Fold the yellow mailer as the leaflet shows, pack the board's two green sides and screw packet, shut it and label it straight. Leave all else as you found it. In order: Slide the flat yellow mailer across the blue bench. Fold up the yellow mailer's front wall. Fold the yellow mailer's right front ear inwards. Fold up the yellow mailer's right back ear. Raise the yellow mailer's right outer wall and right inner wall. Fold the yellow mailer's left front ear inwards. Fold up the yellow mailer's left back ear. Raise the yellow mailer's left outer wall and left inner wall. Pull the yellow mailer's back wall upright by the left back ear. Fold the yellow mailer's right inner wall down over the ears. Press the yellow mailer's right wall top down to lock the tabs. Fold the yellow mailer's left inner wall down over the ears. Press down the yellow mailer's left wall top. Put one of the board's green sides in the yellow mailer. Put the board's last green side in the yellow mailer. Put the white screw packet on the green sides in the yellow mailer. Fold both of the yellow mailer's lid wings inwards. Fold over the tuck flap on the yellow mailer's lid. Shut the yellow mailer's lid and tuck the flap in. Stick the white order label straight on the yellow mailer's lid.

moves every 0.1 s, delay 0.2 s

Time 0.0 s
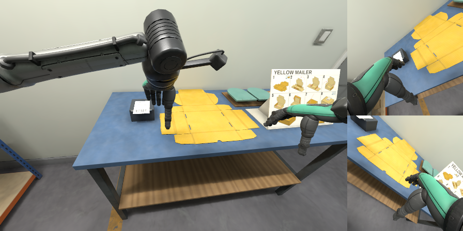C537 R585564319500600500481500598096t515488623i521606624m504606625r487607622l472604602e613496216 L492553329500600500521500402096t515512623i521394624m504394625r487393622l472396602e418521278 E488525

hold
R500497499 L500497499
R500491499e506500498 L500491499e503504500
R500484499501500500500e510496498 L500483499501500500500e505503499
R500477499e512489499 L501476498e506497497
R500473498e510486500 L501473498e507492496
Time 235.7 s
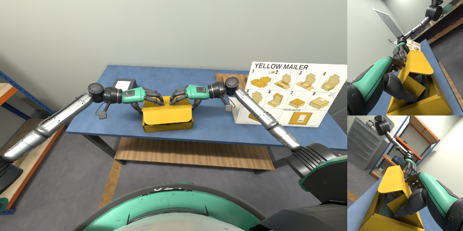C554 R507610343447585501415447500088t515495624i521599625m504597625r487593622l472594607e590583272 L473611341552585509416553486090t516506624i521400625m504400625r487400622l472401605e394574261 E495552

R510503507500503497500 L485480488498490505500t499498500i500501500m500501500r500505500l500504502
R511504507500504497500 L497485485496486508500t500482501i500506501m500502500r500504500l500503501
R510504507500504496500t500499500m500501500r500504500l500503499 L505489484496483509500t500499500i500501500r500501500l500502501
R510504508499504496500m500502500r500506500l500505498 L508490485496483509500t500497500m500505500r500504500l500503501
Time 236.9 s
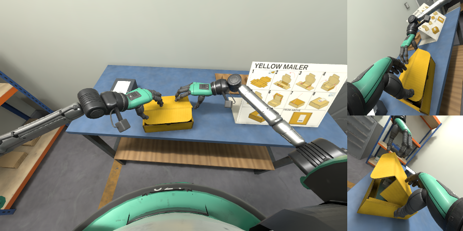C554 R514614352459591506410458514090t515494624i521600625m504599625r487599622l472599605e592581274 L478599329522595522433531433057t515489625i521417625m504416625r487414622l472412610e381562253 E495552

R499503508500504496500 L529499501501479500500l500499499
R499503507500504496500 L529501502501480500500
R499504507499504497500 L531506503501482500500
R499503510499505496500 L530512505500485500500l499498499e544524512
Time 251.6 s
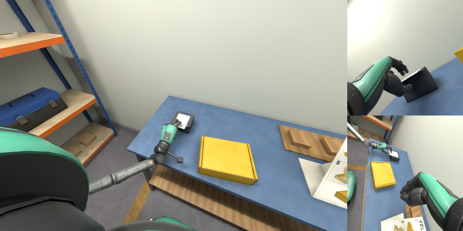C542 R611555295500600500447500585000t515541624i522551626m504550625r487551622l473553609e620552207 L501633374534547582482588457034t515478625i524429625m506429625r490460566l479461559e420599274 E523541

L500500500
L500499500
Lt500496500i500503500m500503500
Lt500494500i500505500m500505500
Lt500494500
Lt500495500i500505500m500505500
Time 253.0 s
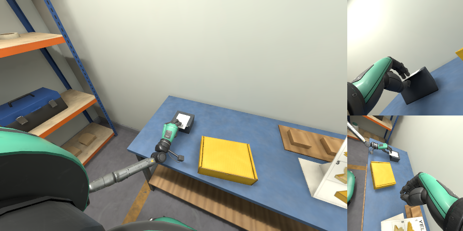C542 R611555295500600500447500585000t515541624i522551626m504550625r487551622l473553609e620552207 L502633375534547582482588457008t515464625i524442626m506442626r491460566l479461559e422599276 E523541

Lt500498499i500502499m500502499
Lt500493497i499503498m500504497r500500499
Lt501490496i498505497m500506497r500500497l500500497
Lt501489496i498506497m500506497
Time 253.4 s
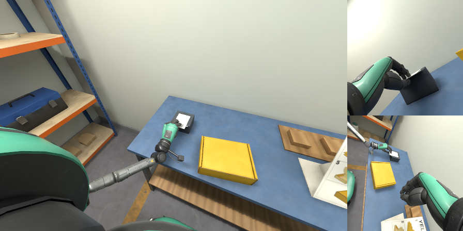C542 R611555295500600500447500585000t515541624i522551626m504550625r487551622l473553609e620552207 L502633375534547582482588457003t515462625i524445627m506444626r491460566l479461559e422599276 E523541

Lt501491497i499507498m500507497r500500497l501500497
Lt501492497r499500497l501499498
Lm499507497l501499498
Lr500500497l500500498
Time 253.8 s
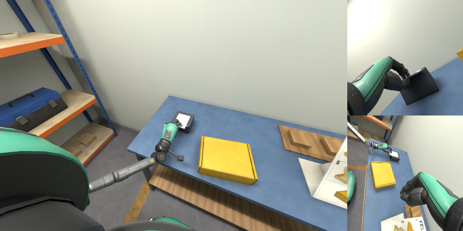C542 R611555295500600500447500585000t515541624i522551626m504550625r487551622l473553609e620552207 L502633375534546582482589457000t515459624i523445625m506444625r491460563l479461557e422599276 E523541

Ll500500498
Lr500499497l500500498
Ll500499498
hold
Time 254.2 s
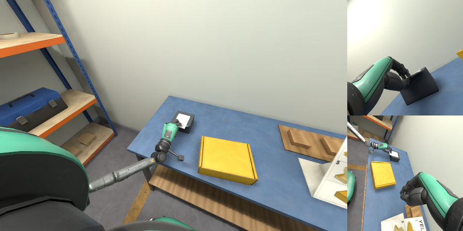C542 R611555295500600500447500585000t515541624i522551626m504550625r487551622l473553609e620552207 L502633375534546582483589457000t515459624i524445626m506445625r490460560l479460554e422599276 E523541

Lr500499498l500499499
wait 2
L499497496r499499499l500499499
L497492493
L496487490
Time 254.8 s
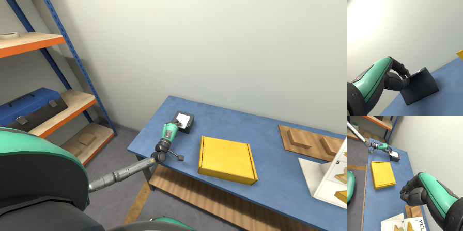C542 R611555295500600500447500585000t515541624i522551626m504550625r487551622l473553609e620552207 L502633375534546582483589457000t515459624i524445626m506445625r490458557l478459552e422599276 E523541

L495483487
L495480488
L495479489
L495475490
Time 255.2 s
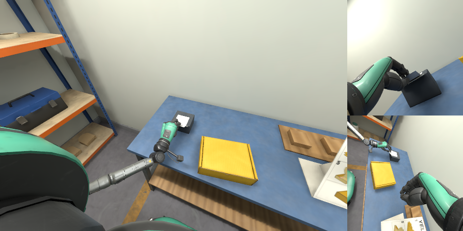C542 R611555295500600500447500585000t515541624i522551626m504550625r487551622l473553609e620552207 L501629372534547582482588457000t515458623i524447625m506447625r490458556l478458551e418598272 E523541

L495471488
L494466486
L493464485
L494464485
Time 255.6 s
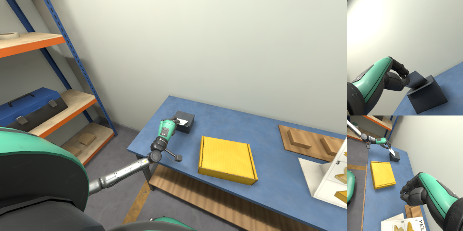C542 R611555295500600500447500585000t515541624i522551626m504550625r487551622l473553609e620552207 L499620368534547581482588456000t515458623i524447625m506447625r490458556l478458551e412597267 E523541

L495468487
L497480493i498506498m500503499r500499500
L499492498
hold
